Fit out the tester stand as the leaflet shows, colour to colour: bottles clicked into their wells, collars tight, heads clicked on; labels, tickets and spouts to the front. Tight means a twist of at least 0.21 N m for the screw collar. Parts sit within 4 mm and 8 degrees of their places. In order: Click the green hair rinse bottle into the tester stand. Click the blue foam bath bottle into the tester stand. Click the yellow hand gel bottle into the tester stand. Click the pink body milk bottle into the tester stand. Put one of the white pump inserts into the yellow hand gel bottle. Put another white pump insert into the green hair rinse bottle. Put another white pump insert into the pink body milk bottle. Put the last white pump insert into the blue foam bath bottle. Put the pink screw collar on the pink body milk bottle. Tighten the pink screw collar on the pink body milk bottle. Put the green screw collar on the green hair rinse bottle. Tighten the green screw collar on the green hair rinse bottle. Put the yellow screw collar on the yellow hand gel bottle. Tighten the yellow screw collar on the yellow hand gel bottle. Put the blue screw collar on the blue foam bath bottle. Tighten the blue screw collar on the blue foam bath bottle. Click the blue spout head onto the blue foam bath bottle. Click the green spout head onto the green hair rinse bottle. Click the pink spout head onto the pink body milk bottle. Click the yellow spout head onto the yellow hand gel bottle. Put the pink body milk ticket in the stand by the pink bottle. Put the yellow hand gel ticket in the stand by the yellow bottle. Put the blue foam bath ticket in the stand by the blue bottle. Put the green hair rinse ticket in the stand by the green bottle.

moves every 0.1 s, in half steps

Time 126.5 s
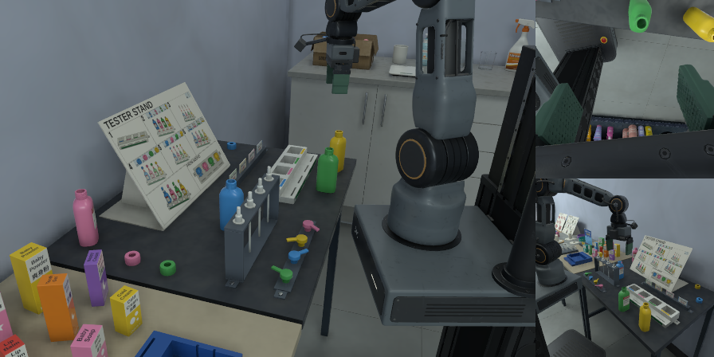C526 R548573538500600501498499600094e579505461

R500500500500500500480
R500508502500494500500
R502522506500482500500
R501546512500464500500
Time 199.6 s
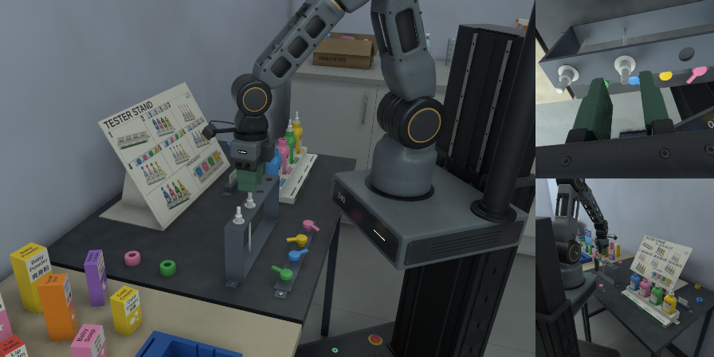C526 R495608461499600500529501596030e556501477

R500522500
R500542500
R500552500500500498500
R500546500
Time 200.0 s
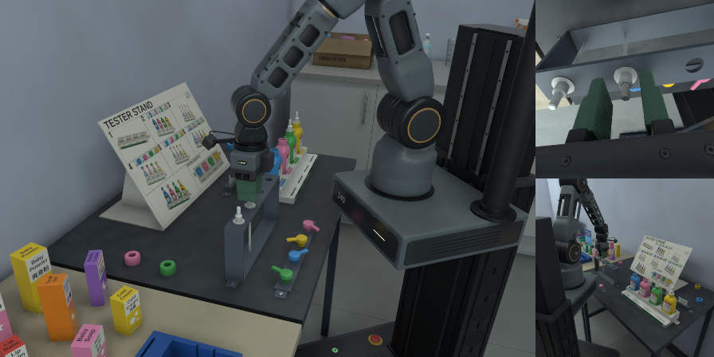C526 R495615461500600500529500596030e551503476

R500528500
hold
hold
R500498500500500500478
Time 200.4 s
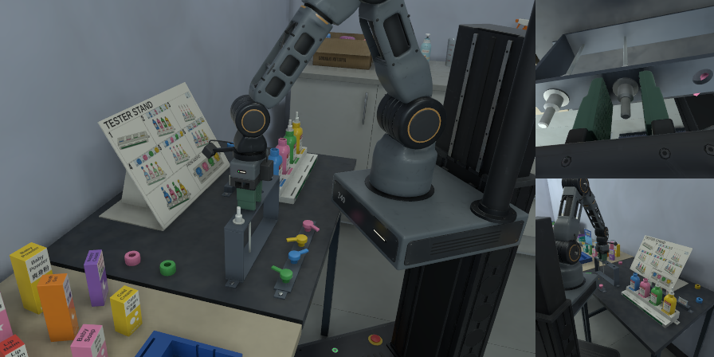C526 R495619461500600500529500596030e548504475

R500500500
hold
hold
hold
hold
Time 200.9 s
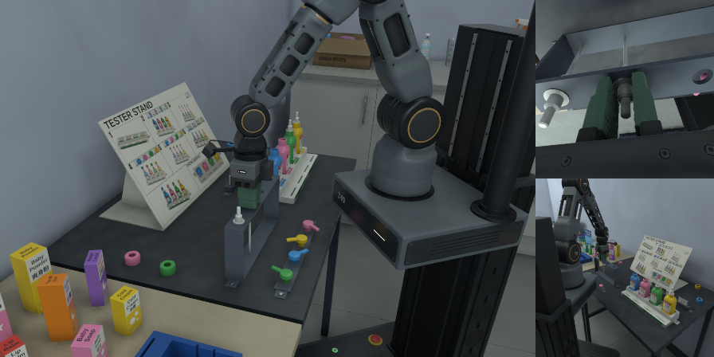C526 R495619461500600500529500596014e548504475

hold
hold
R500496500
R500482500
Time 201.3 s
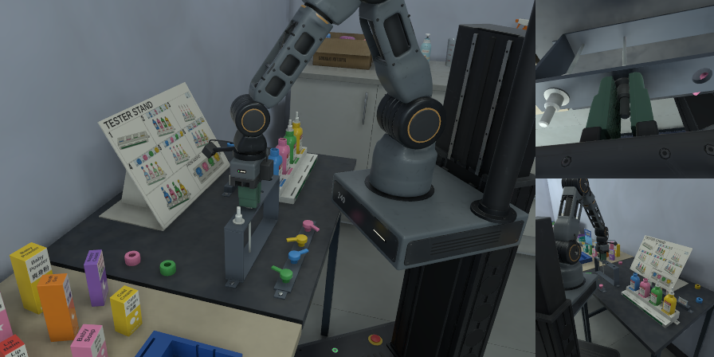C526 R495618461500600500529500596013e548504475

R500462500
R500434500
R500412500
R500398500
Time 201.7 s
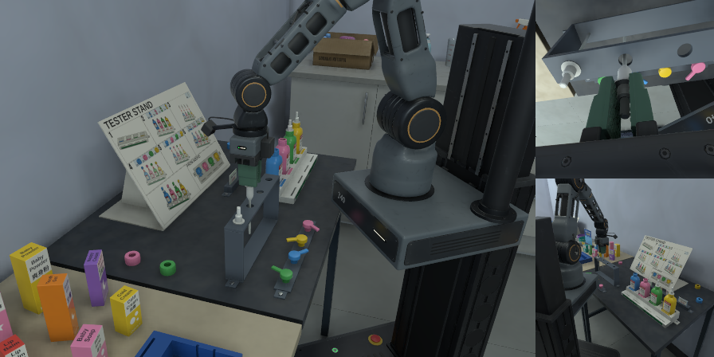C526 R495603461500600500529501596013e557500477

R500396500
R500412502
R500432506
R503458518
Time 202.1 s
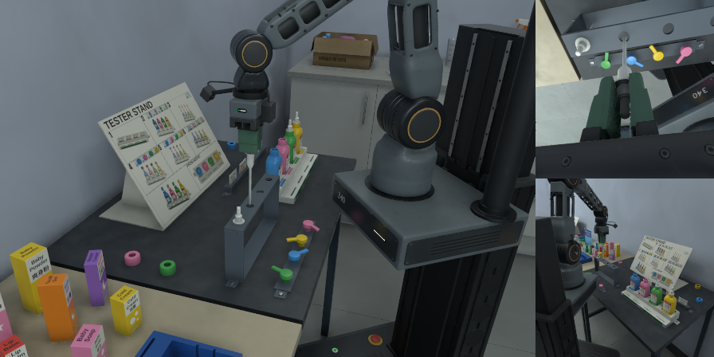C526 R495586462500600500529500596013e568498480

R508478532
R515490559
R520496581
R525498597
